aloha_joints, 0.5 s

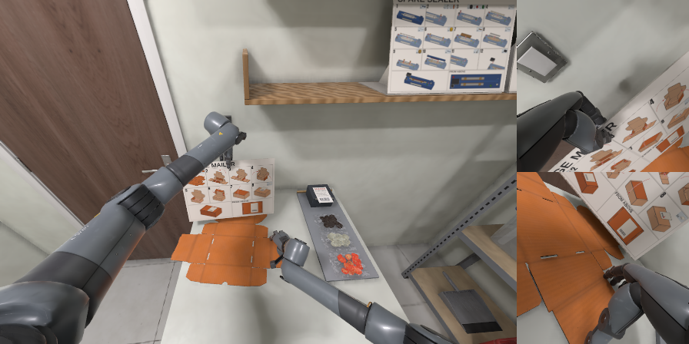R joints 26 22 -63 75 3 -40 45, 555 -25 812, 6 -7 -100, 89 46 2, 96, tips 17 -24 117, 30 114 119, 6 113 121, -19 113 118. L joints 62 34 -40 60 43 -80 40, 751 232 1129, -20 -2 -98, -96 -21 20, 0, tips 17 -38 123, 24 -52 125, 6 -52 125, -13 -51 121. Torso joints 818. Base. Head 8 38. Camera 135 12 1586, 78 11 -62, 14 -99 0
[1.088, 0.585, -0.704, 1.042, 0.758, -1.398, 0.694, 0.00, 0.017, -0.038, 0.123, 0.024, -0.052, 0.125, 0.006, -0.052, 0.125, -0.013, -0.051, 0.121, 0.455, 0.390, -1.108, 1.303, 0.055, -0.707, 0.792, 1.00, 0.017, -0.024, 0.117, 0.030, 0.114, 0.119, 0.006, 0.113, 0.121, -0.019, 0.113, 0.118, 0.818, 0.000, 0.000, 0.000, 0.140, 0.664]

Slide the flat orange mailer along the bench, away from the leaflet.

[1.088, 0.586, -0.703, 1.044, 0.758, -1.400, 0.693, 0.00, 0.022, -0.071, 0.106, 0.022, -0.031, 0.115, 0.006, -0.047, 0.122, -0.013, -0.046, 0.119, 0.546, 0.414, -1.166, 1.275, 0.175, -0.669, 0.699, 0.73, 0.017, 0.010, 0.125, 0.028, 0.088, 0.127, 0.006, 0.097, 0.125, -0.018, 0.104, 0.121, 0.818, 0.000, 0.000, 0.000, 0.140, 0.664]
